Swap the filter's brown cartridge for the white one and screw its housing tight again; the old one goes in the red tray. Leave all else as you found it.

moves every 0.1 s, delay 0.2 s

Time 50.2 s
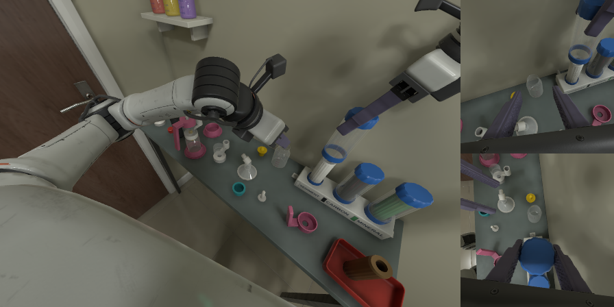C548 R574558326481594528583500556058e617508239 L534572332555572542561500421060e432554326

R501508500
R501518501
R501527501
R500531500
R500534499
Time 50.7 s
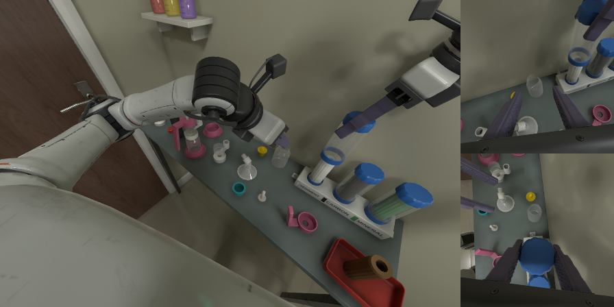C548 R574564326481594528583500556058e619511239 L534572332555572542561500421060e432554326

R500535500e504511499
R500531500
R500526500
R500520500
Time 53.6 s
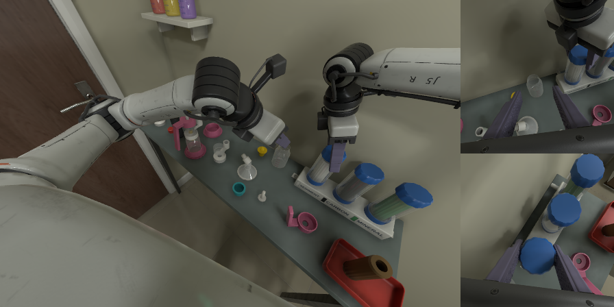C548 R579589323531594486458500409058e592513267 L534572332555572542561500421060e432554326

hold
hold
R501502500500500500513
hold
hold
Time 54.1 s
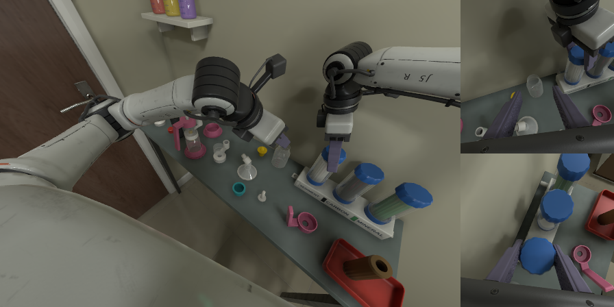C548 R578589323530594484454500411058e592513267 L534572332555572542561500421060e432554326

hold
hold
hold
R500499500500493500500
R501499502500479500500
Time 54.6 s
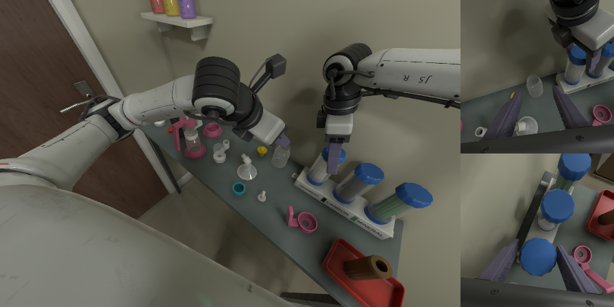C548 R579590322530594484454500411071e592513267 L534572332555572542561500421060e432554326

R501498504500464500500
R500499505500453500500
R500500505500447500500
R499500505500445500500
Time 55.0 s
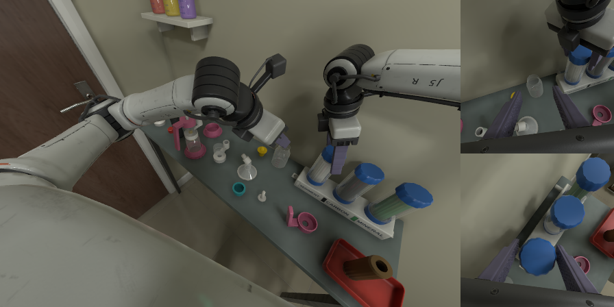C548 R579589324534594498493500400071e598511263 L534572332555572542561500421060e432554326

R497500505500445500500e527497474
R496500504500445500500
R496500503499445500500
R495501502499446500500
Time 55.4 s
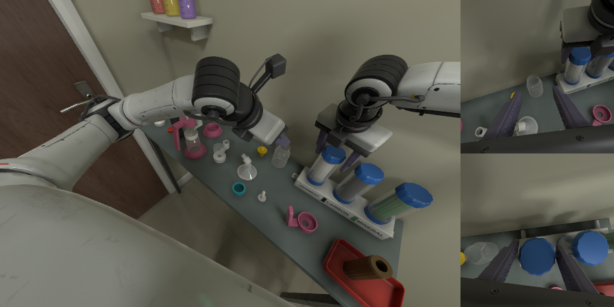C548 R578589326525594524570500429071e610510251 L534572332555572542561500421060e432554326

R495500501500448500500
R495500500500450500500
R495500500500453500500
R496501500500459500500e506510494
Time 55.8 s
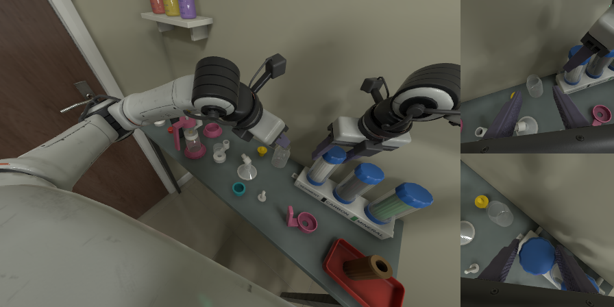C548 R576589326500594534600500502071e619517241 L534572332555572542561500421060e432554326

R498501499500467500460
R499500499500482500460
R499500499500494500460
hold
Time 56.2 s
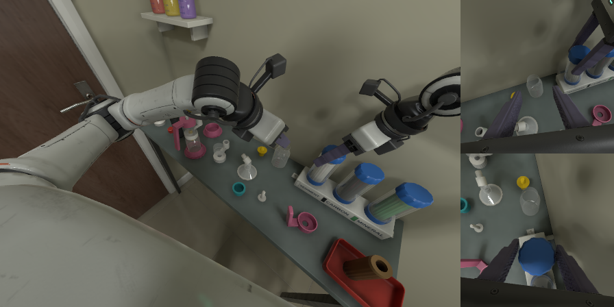C548 R575589326481594529584500555071e621520240 L534572332555572542561500421060e432554326

R500500500500500500460
R500500500500500500490
R501500500500504500490
R502500501500516500490
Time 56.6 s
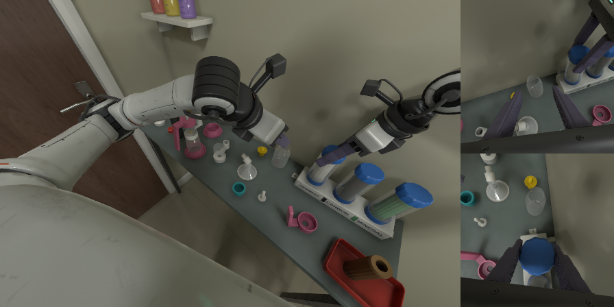C548 R574589326480594528582500557057e621520240 L534572332555572542561500421060e432554326

R503500501500529500500
R504500501499539500500
R505501501499546500500
R505501500499550500500e483482518
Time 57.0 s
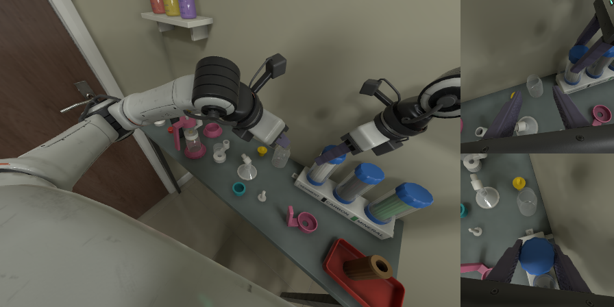C548 R575589327490594533596500528057e620517241 L534572332555572542561500421060e432554326

R506501499499552500500
R505501498499554500500
R505501497500555500500
R504501496500556500500
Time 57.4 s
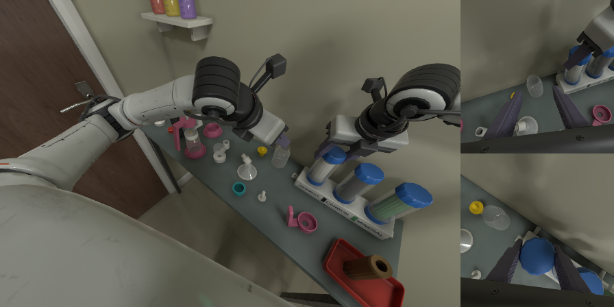C548 R577590326516594530588500453057e611511250 L534572332555572542561500421060e432554326

R504501495500556500500e470497526
R503501495500555500500e471500524
R501501495500555500500e474506522
R500501495500549500500e479507517
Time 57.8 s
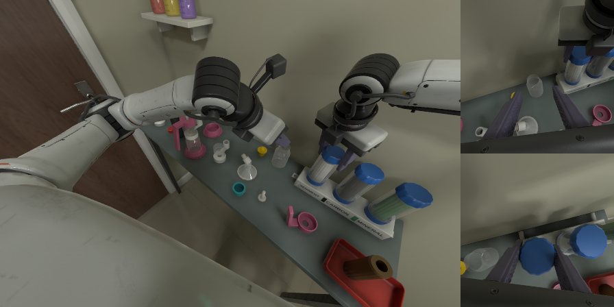C548 R579590324533594508523500403057e599509261 L534572332555572542561500421060e432554326

R500501496500539500514
R500500498500524500500
R500500499500509500500
hold
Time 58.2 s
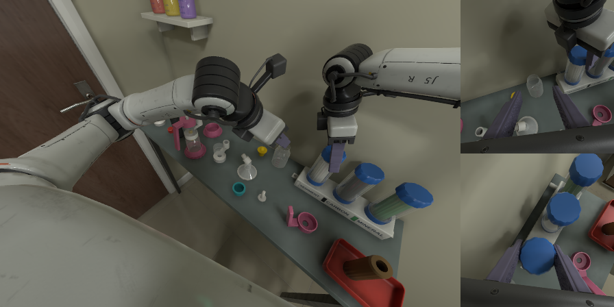C548 R579590322531594485457500410057e592512267 L534572332555572542561500421060e432554326

hold
hold
hold
R501501501500490500500
R501501502500475500500
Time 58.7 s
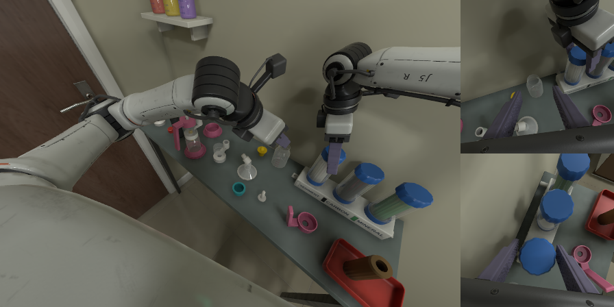C548 R579590322530594484453500412071e591512267 L534572332555572542561500421060e432554326

R501500504500461500500
R501499505500451500500
R499499506500446500500
R498500505500445500500
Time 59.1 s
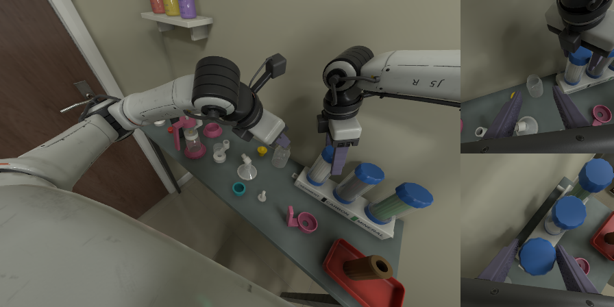C548 R579590324534594499497500400071e598510262 L534572332555572542561500421060e432554326

R497500505500445501500
R496500504499445501500e528504473
R496500503500446500500e526506473
R495500502500447500500e524510474
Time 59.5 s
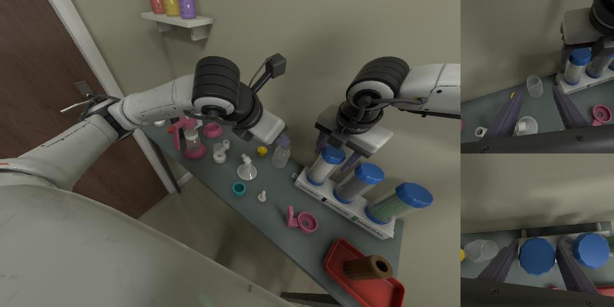C548 R578590326523594525573500432071e610510251 L534572332555572542561500421060e432554326

R495501501500448500500
R495501500500450500500
R496500500500454500500
R496500499500460500500
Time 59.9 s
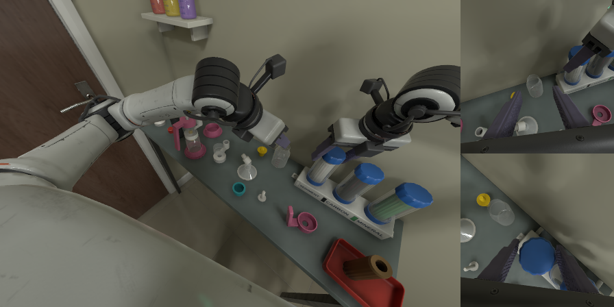C548 R576590327498594534600500506071e619516241 L534572332555572542561500421060e432554326

R497500499500470500460
R499500499500485500460
R500500499500496500460
R500500500
